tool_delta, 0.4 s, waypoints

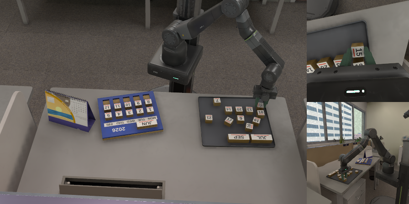R 569 1413 1239, 0 100 0, 99 0 -13, 32. Base. Camera 1448, 1 75 66, 100 -1 0

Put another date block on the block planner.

R498480470500500500468 B501500500
